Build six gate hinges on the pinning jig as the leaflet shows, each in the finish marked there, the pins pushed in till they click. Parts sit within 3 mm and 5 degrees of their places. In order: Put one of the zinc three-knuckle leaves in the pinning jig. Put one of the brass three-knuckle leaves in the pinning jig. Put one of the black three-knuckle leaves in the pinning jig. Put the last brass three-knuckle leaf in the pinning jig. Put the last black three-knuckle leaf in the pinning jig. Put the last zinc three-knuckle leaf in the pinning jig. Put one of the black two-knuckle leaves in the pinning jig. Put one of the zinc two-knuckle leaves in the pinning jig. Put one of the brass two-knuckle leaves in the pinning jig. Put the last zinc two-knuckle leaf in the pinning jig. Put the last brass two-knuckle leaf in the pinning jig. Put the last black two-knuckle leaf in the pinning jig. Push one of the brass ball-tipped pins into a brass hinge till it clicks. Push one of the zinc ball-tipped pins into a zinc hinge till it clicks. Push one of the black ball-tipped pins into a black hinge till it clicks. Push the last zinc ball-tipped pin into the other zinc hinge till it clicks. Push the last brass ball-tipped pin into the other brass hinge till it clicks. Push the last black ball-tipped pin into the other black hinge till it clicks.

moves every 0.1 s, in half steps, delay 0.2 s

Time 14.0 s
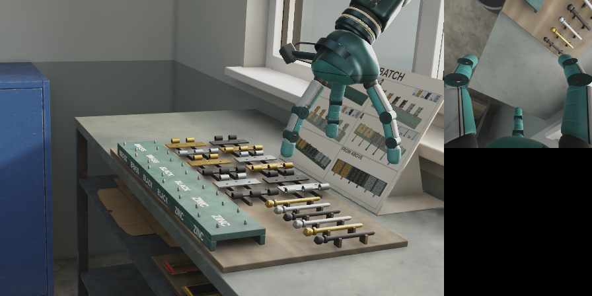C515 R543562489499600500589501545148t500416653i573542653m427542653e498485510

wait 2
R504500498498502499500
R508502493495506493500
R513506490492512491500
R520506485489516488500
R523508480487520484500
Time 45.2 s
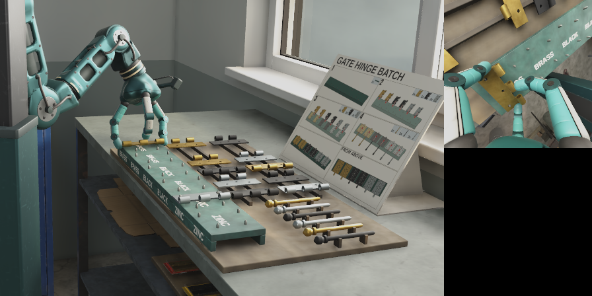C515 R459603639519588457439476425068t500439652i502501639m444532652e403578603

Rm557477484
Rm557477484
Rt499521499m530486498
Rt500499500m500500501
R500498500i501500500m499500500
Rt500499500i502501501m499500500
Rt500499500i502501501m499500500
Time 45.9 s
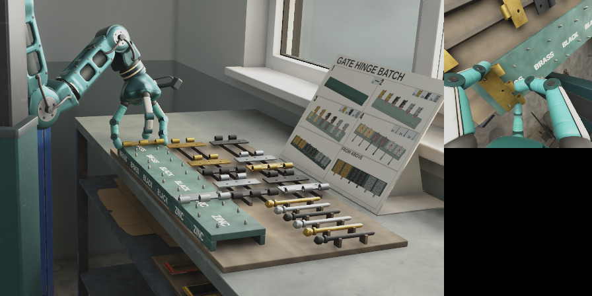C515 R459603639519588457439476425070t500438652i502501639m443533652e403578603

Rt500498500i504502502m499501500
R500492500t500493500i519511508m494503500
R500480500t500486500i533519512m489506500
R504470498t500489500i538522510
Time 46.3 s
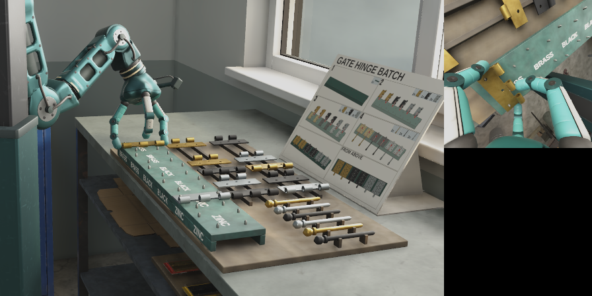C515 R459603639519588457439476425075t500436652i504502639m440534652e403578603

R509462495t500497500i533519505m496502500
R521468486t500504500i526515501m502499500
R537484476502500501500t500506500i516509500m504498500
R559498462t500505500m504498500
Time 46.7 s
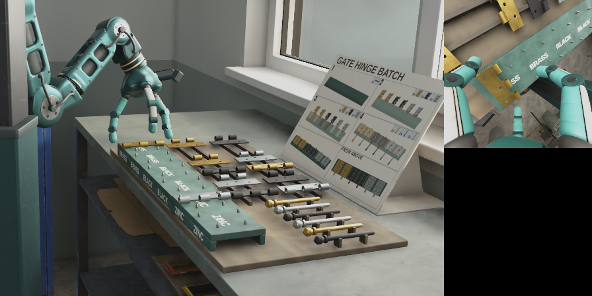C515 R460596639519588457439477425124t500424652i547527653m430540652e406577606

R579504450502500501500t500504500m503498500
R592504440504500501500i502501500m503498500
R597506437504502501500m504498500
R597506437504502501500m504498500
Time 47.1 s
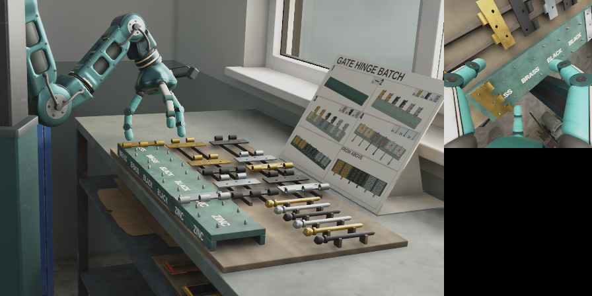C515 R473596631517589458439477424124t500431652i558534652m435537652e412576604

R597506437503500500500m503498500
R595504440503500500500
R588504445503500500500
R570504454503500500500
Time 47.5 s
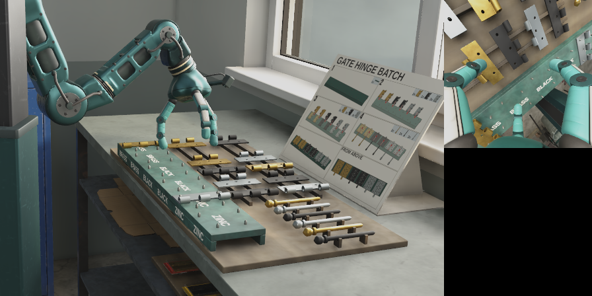C515 R490597619516590460439478424122t500431652i559534653m439535652e420574602

R549502468
R527500483501500498500
hold
hold
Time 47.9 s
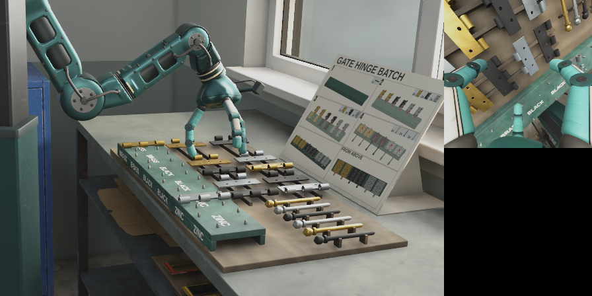C515 R506598609515591462438479424121t500432652i559534653m440535652e430570600

hold
R500500500
hold
hold
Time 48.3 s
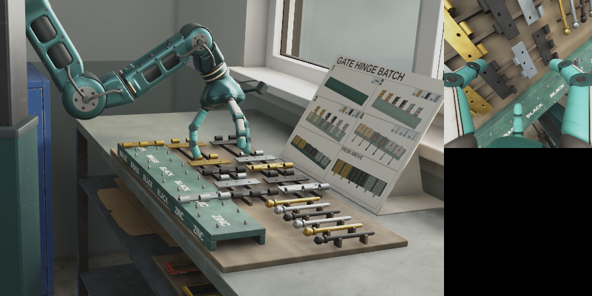C515 R506598609516591462438479424121t500432652i559534653m440535652e430570600

hold
R499508502498500499500
R499518502494500498500
R499528502493500497500
R499532502491500495500
R499536502
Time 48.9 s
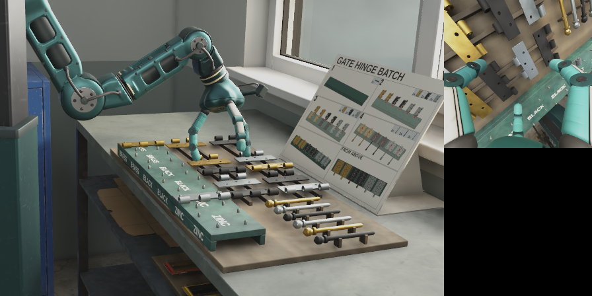C515 R506600609517590460438478425121t500432652i559534653m440535652e429571600

R499534502
R498530499
R500522500
R500512500
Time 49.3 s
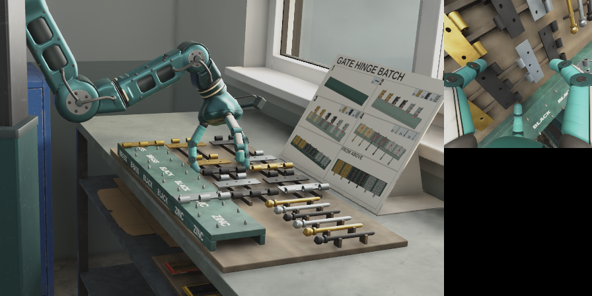C515 R506607609518589457438477425121t500432652i559534653m440535652e426572600

R500506500
hold
R500506500498500499500m501499501
hold
hold
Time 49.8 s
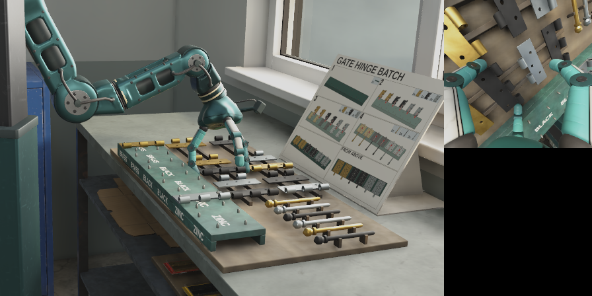C515 R506609609518589457438477425121t500432652i559534653m440535652e425572600

Rt500502500i498499500m504498500
Rt500508500i493496500m508495500
Rt500512500i490494500m511494500
Rt500505501i490494500m512493501
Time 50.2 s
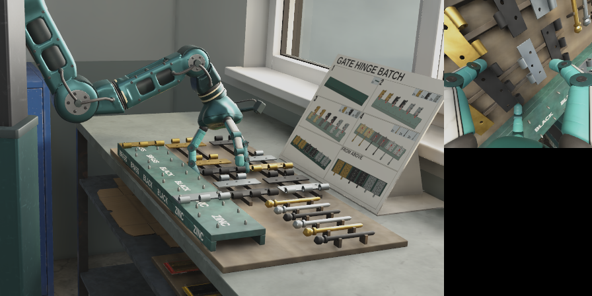C515 R506609609518589457438476425117t500433652i557533653m441534652e425572600

Rt500496501i490494500m501499501
Ri490494500
Ri490494500
Ri490494500
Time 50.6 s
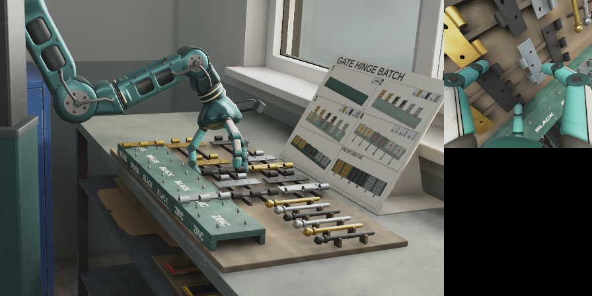C515 R506609609518588457438477425106t500435653i546526652m443533652e425573600

Rt500509500i493496499m511494501
Rt500524498i479488493m529483498
Rt500537495i467481485m546474491
Rt500538494i469482484m550471488
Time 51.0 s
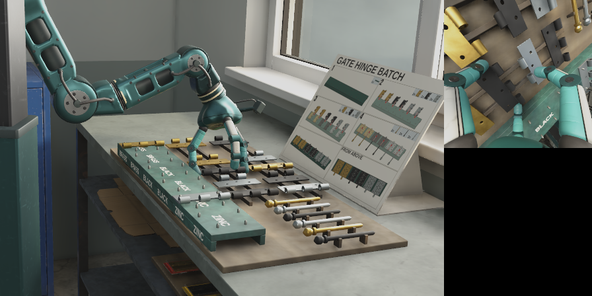C515 R506609609518589457438477425096t500436653i534520652m443533652e425573600

Rt500542491i479488488m554469483
Ri493496498m553469484
Rt500541492i501500503
hold
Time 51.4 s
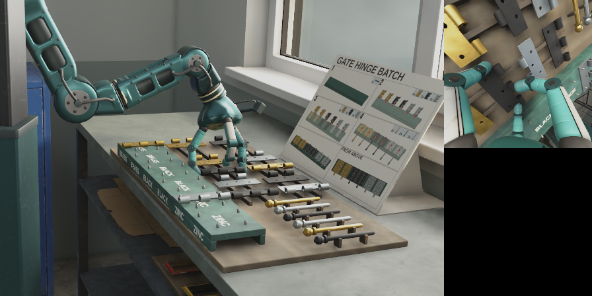C515 R506609609517588457438476425067t500440652i500500636m443533652e425572600

hold
R501492498i499500500m554470484
R501478498m554470484
R501456498m554470484
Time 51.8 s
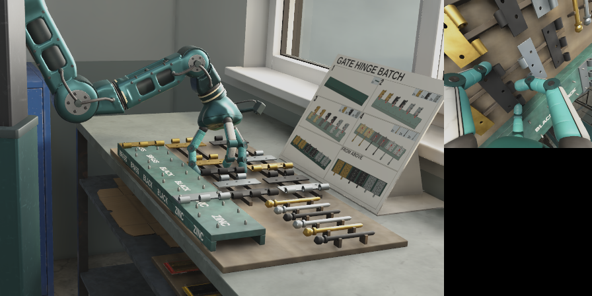C515 R506609609517588457438476425069t500440652i502501639m443533652e425572600

R498440499m554471484
R491440495m555471484
R478452490m555471484
R462470480m555471484
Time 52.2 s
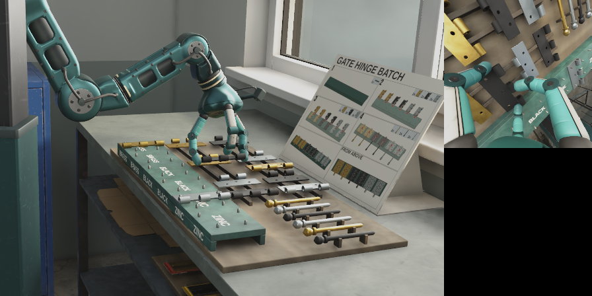C515 R506599609519588457438477425068t500440652i501501639m443533652e427571601

R449486471m555471484
R430496462m555472484
R417500456m555472484
R416500455m555472484
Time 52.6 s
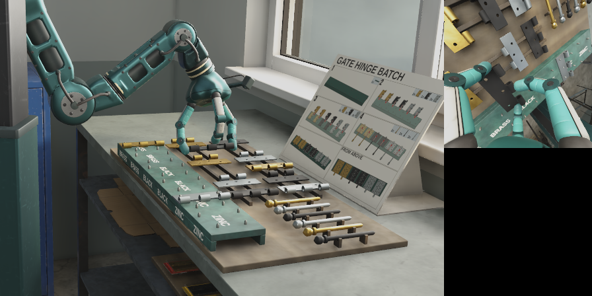C515 R496595603519588457438477425068t500440652i501501639m443533652e421575598

R425502460m555472484
R441510468m555472484
R458518479m555472484
R477524487m555473484
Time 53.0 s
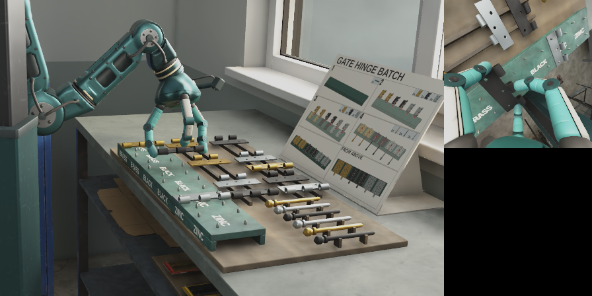C515 R481595596519588457438477425068t500440652i501501639m443533652e410578593

R491524495m556473484
R498516499m556473484
R499506502m556473484
Rm556473484
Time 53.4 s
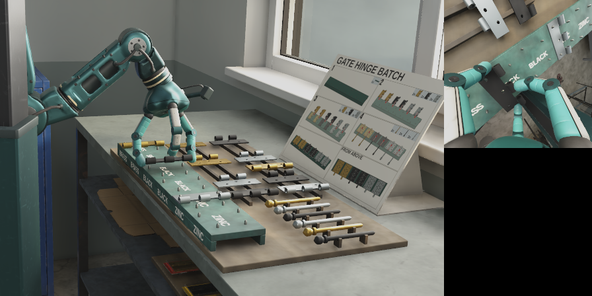C515 R477600593518588457438476425068t500440652i501501639m443533652e402580591

Rm556474484
Rm556474484
Rm556474484
Rm556474484
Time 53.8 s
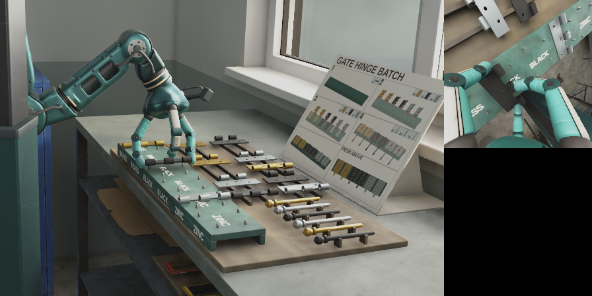C515 R477600593518588457438476425068t500440652i501501639m443533652e401580591

Rm556474484
Rm556475484
R502500501m557475484
R503502503500498500500m557475484
R505502504500496500500m557475484
R505502504500496500500m557475484
R503504503m557475484
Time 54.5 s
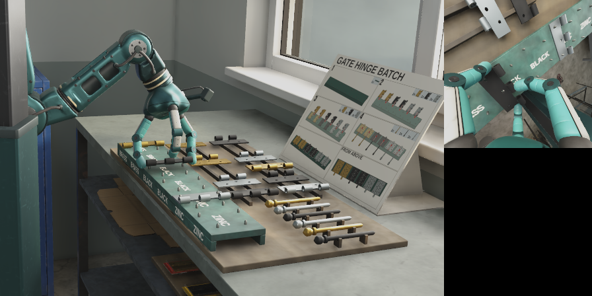C515 R478600594519588457438476425068t500440652i501501639m443533652e402580591

R500508500m557476484
R497510500m557476484
R498512499m557476484
R500508500m557476484
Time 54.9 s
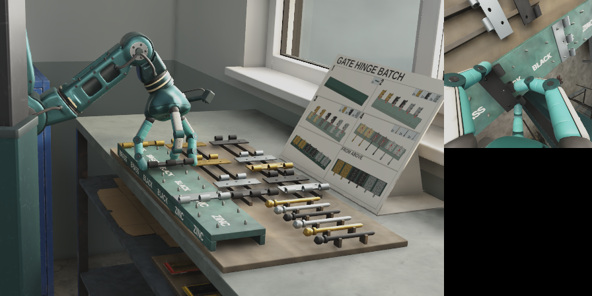C515 R478602594519588457439476424068t500440652i501501639m443533652e401580591

R500504500m557476484
Rm557477484
Rm558477484
Rm558477484
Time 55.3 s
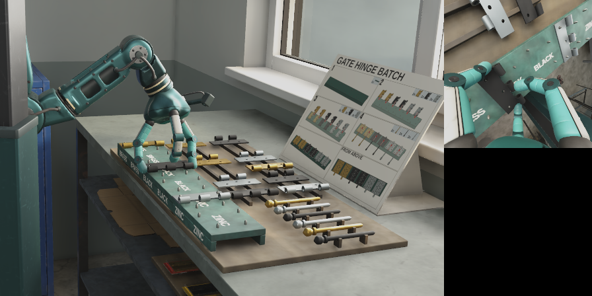C515 R478603594519588457439476424068t500440652i501501639m443533652e400580590

Rm558477484
Rt499540492m558477484
Rt499540492m558477484
Rt499531496m543479492
Rt500511500m516494501
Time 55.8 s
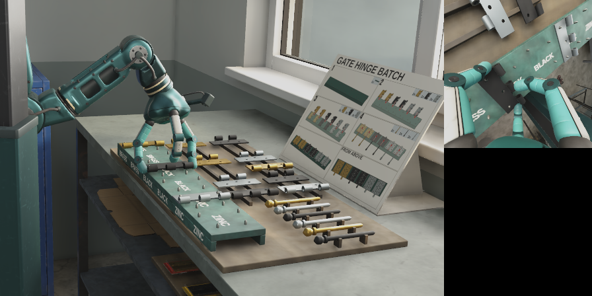C515 R478603594519588457439476424068t500440652i501501639m443533652e400580590

R500498500t500499500m499500500
Rt500499500i501501500
Rt500498500i502501500m499500500
Rt500498500i503502501m499500500
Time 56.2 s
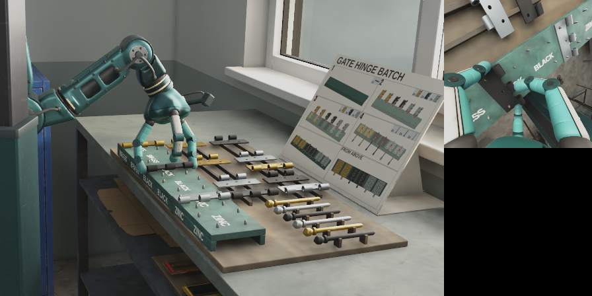C515 R478603594519588457439476424072t500438652i501501639m441534652e400580590

R500496500t500496500i511506505m497502500
R500488500t500490500i526515510m492505500
R500478500t500487500i536521511m489506501
R504468501t500493500i536521508m493504501
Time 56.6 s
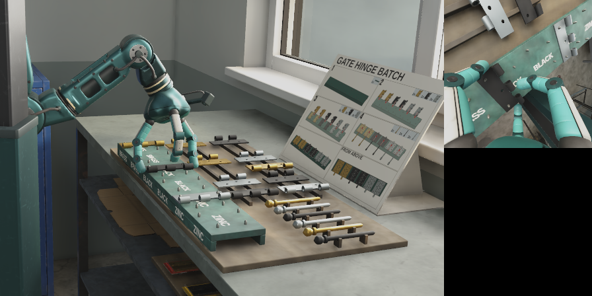C515 R478602594519588457439476424088t500432652i513508644m437537652e401580591

R511462506t500500501i530517503m499500500
R526472513t500504500i521512501m503498500
R542488521t500505500i513507500m504498500
R564500529t500504500m504498500
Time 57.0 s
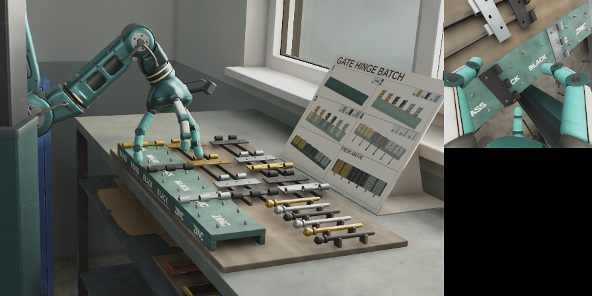C515 R480595595520588457439477424126t500427653i553531653m431540652e407579592

R582502538t500503500m504498500
R593504544m504498500
R596504547501502498500m503498500
R599504546m504498500
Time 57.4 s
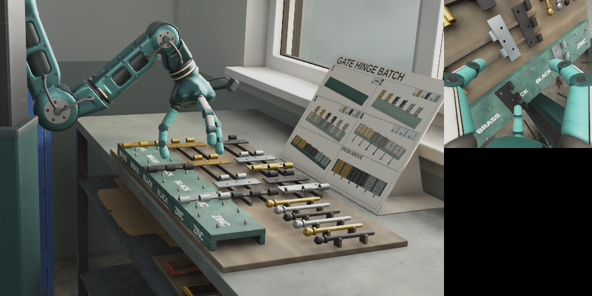C515 R493595601519588457439476424124t500431653i559534653m436537652e416576596

R599502546
R598504548
R598504548501500498500
R591504543
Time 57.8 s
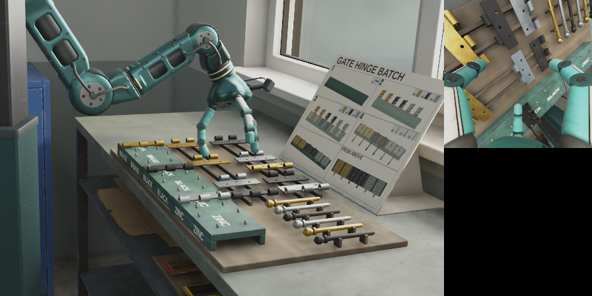C515 R516597612518588456438476425121t500431653i559534653m440535652e437566604

R581502537
R557502528
R535500518503500497500
R515502507
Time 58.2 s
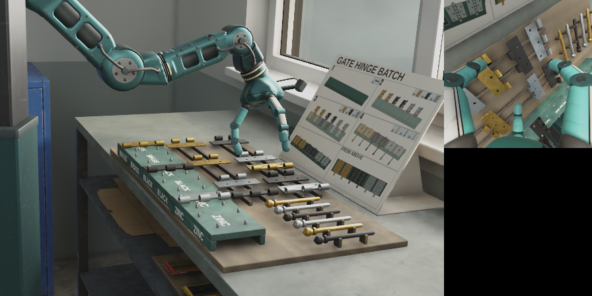C515 R531597619518588456438475426121t500431653i559534653m440535652e448556608

R506500502501500498500
hold
hold
hold
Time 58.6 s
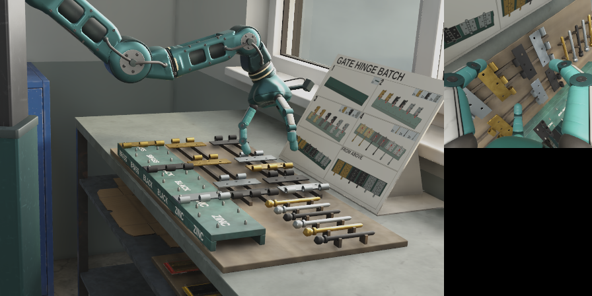C515 R534597621518588457437477426121t500431653i559534653m440535652e451552610

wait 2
R498508499
R497518500
R497532500
R499540502
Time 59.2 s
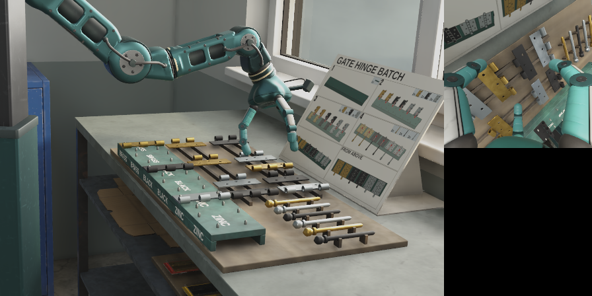C515 R534598621519588457437477425121t500431653i559534653m440535652e451552610

R499540502
R499534502
R500526500
R500520500
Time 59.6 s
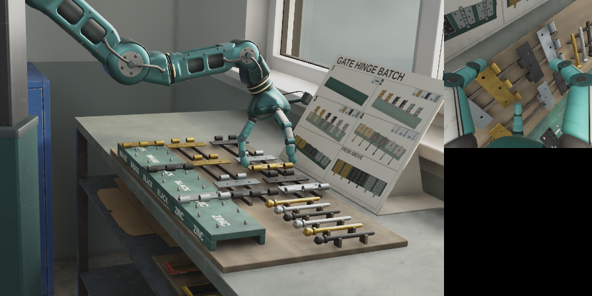C515 R534607621518588457437477426121t500431653i559534653m440535652e450553610

R500510500
hold
R500506500
hold
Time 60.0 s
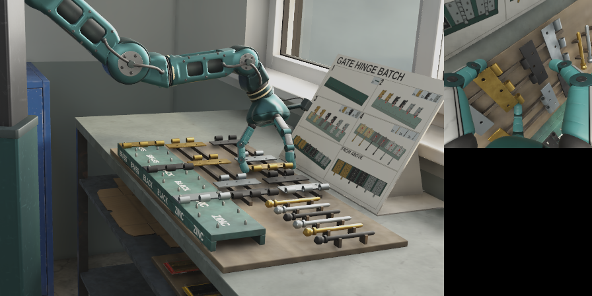C515 R534609621518588457438476425120t500431653i559534653m440534652e450553610

hold
Rt500504500i495497500m506497500
Rt500510500i491495500m511494500
Rt500508500i490494500m512493500
Rt500496500i490494500m501499501
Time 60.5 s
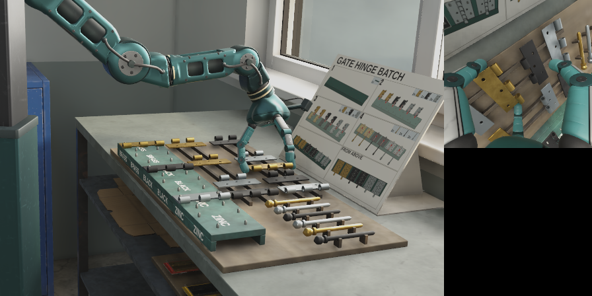C515 R534609621518589457438476425119t500432653i558534653m441534652e451553610

Ri490494500
Ri490494500
Ri490494500
Rt500510500i494496499m509495501
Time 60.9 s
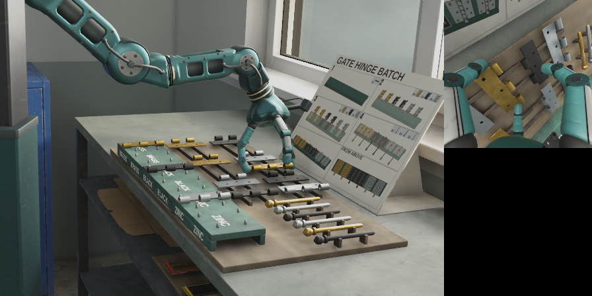C515 R534609621518589457438477425106t500431653i544525653m443533652e451553610

Rt500525499i480488494m527484498
Rt500537496i467481485m544475491
Rt500538494i467481483m550471487
Rt500542493i477487487m554469483
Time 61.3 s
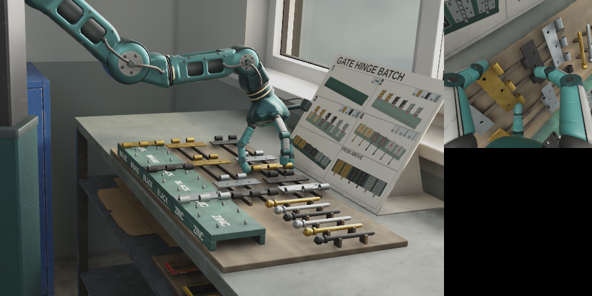C515 R534609621518589457438476425094t500436652i532519651m444532652e451553610

Rt500542492i492495498m553470484
Ri501500504m553470484
Rm553470484
R501496498i501501501m553470484
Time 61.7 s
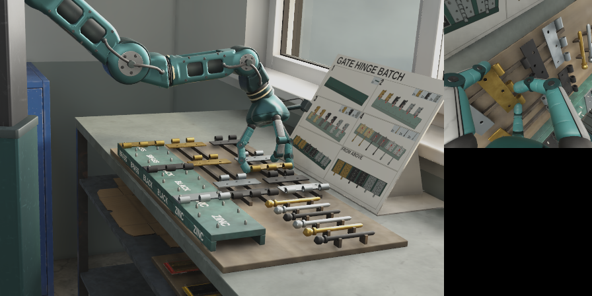C515 R534609621518589457438476425067t500439652i500500637m444532652e451553610

R501484498i499500499m554471484
R501462498m554471484
R500440500m554471484
R490434500m554471484
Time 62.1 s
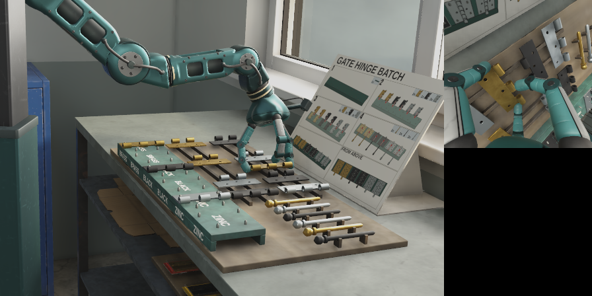C515 R534608621518588457438476425069t500439652i502501639m444532652e450553610

R473446499m554471484
R448468497m554472484
R428486496m554472484
R410496494m554472484
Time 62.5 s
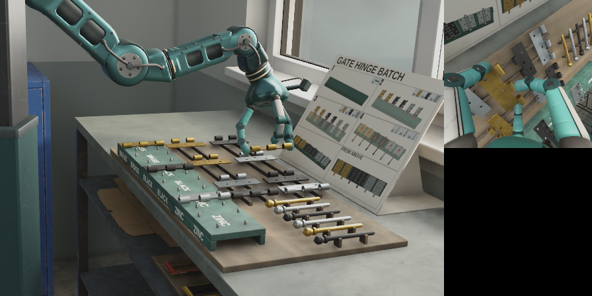C515 R530596621519588457438477425068t500439652i502501639m444532652e447557609

R392500490m554472484
R382500490m555472484
R379500490m555473484
R381500491m555473484
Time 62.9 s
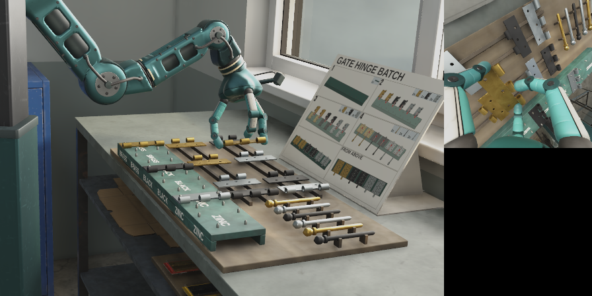C515 R514595620519588457438478425068t500439652i502501639m444532652e436565607

R381502491m555473484
R385502492m555473484
R390500493m555474484
R405504493m555474484
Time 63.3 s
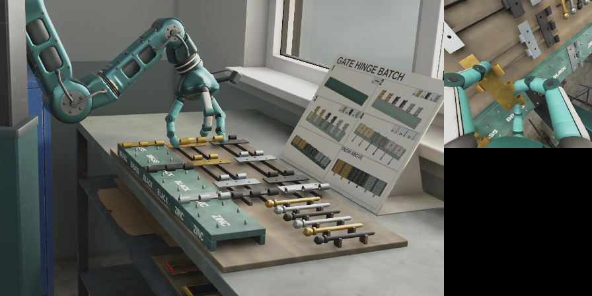C515 R487595617520588457438478425068t500439652i502501639m444532652e414576601

R427512495m555474484
R454520496m555474484
R477528500m556474484
R492524501500500503500m556475484
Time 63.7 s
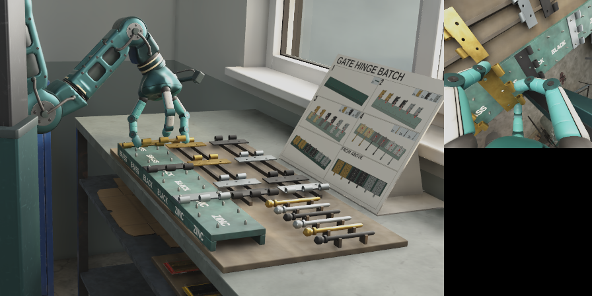C515 R469596616519588457438477425068t500439652i502501639m444532652e403579596

R497514500m556475484
Rm556475484
Rm556475484
R500498500m556475484
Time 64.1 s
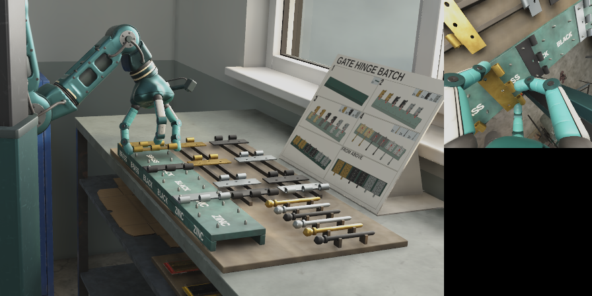C515 R468600616518588457438477425068t500439652i502501639m444532652e401580595

Rm556476483
Rm556476483
Rm556476483
Rm556476483
R502500501m557476483
R502504504m557477483
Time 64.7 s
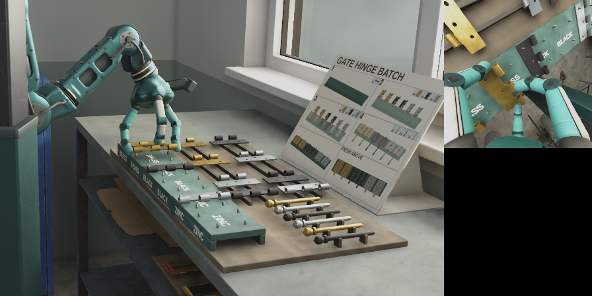C515 R468600616518588457438477425068t500439652i502501639m444532652e401580595

R503506505500498500500m557477483
R503508503m557477483
R500510500m557477483
R498512499m557477483
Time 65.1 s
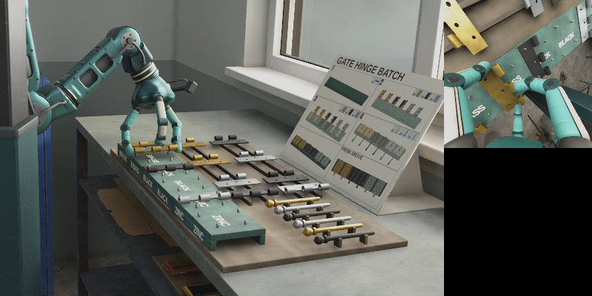C515 R468601617519588457438477425068t500439652i502501639m444532652e401579595

R499510502m557478483
R500506500t499541493m557478484
Rt499541493m557478484
Rm557478484
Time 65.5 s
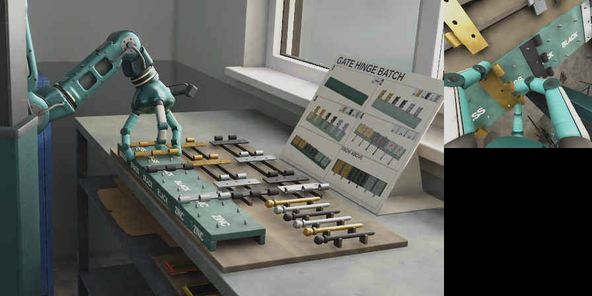C515 R468603617519588457439476425068t500439652i502501639m444532652e400580594

Rm558478484
Rt499540493m558478484
Rt499540493m558478483
Rt499540493m558479483
Rt499540493m558479483
Rt499521499m530486497
R500498500t500500501m500500501
Rt500499500i501501500m499500500
